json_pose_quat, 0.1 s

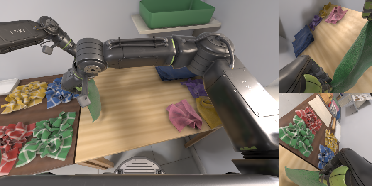R 369 222 1051, 31 2 -95, -4 100 1, 0, tips 15 40 126, 20 51 126, 3 52 126, -13 47 122, -28 49 109. L 554 278 1006, 3 15 -99, -13 98 14, 0, tips 14 -36 125, 20 -51 126, 3 -49 125, -12 -47 122, -28 -49 109. Base. Head 0 52. Camera 99 3 1391, 62 0 -79, 0 -100 0
{"right": {"position": [0.369, 0.222, 1.051], "rotation": [0.158, -0.020, 0.987, 0.006], "gripper": 0.000, "thumb": [0.015, 0.040, 0.126], "index": [0.020, 0.051, 0.126], "middle": [0.003, 0.052, 0.126], "ring": [-0.013, 0.047, 0.122], "little": [-0.028, 0.049, 0.109]}, "left": {"position": [0.554, 0.278, 1.006], "rotation": [0.018, -0.064, 0.995, 0.072], "gripper": 0.000, "thumb": [0.014, -0.036, 0.125], "index": [0.020, -0.051, 0.126], "middle": [0.003, -0.049, 0.125], "ring": [-0.012, -0.047, 0.122], "little": [-0.028, -0.049, 0.109]}, "base": [0.000, 0.000, 0.000], "head": [-0.001, 0.905]}

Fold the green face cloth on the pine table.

{"right": {"position": [0.370, 0.218, 1.049], "thumb": [0.019, 0.074, 0.109], "index": [0.019, 0.033, 0.117], "middle": [0.005, 0.042, 0.121], "little": [-0.028, 0.050, 0.109]}, "left": {"position": [0.555, 0.273, 1.005], "rotation": [0.018, -0.063, 0.995, 0.071], "thumb": [0.019, -0.068, 0.110], "index": [0.019, -0.032, 0.118], "middle": [0.005, -0.042, 0.120]}}
